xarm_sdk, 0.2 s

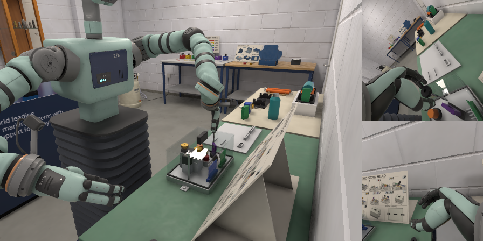R 510 -419 211, 14 81 -57, 99 -17 0, 35, tips 13 15 104, 20 63 105, 6 63 105. L 491 98 135, 0 0 -100, 31 -95 0, 35, tips 13 -15 105, 20 -63 105, 5 -63 105. Base. Camera 803 -643 469, -49 80 -36, 85 52 -2
right.set_servo_cartesian([509.8, -419.4, 211.2, 179.6, -55.0, 80.5])
right.set_gripper_position(373)
right.move_thumb(12.6, 15.0, 104.5)
right.move_index(19.7, 63.0, 105.2)
right.move_middle(5.5, 63.1, 105.1)
left.set_servo_cartesian([491.4, 98.1, 134.6, 179.9, 0.3, 18.3])
left.set_gripper_position(370)
left.move_thumb(13.0, -15.0, 104.7)
left.move_index(20.3, -62.6, 104.8)
left.move_middle(5.4, -62.8, 104.9)
base.move(0.0, 0.0, 0.0)

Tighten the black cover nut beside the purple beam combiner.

right.set_servo_cartesian([509.8, -418.9, 211.5, 179.5, -55.0, 80.5])
right.set_gripper_position(375)
right.move_thumb(12.8, 14.8, 104.5)
right.move_index(19.7, 63.6, 105.3)
right.move_middle(5.5, 63.0, 105.1)
left.set_servo_cartesian([491.5, 100.4, 134.0, 179.8, -0.1, 43.3])
left.set_gripper_position(369)
left.move_thumb(13.1, -14.6, 104.7)
left.move_index(20.3, -62.7, 104.8)
left.move_middle(5.4, -62.9, 104.8)
base.move(-0.1, 0.0, 0.0)
